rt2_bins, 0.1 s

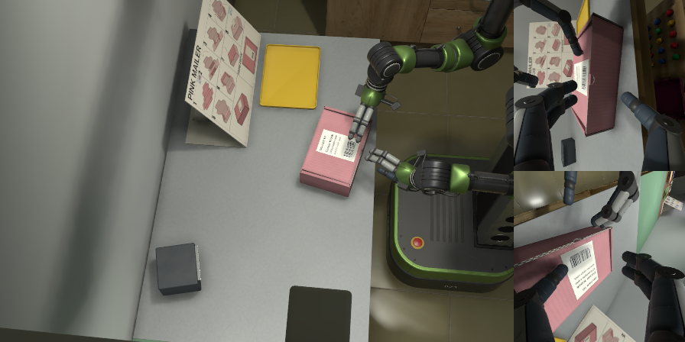R 425 52 137, 28 73 -62, 14 61 78, 78, tips 0 -54 144, 12 40 147, -12 40 146. L 361 115 79, 75 -50 -44, -44 13 -89, 63, tips 0 41 146, 12 -39 147, -12 -39 147. Base. Camera 518 962 1831, 10 -41 -91, -99 -10 -6

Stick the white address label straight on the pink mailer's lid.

0 124 111 135 135 127 117 117 128 130 127 128 128 128 128 128 128 126 129 139 128 128 128 123 128 128 128 128 128 128 128 128 128 128 128 128
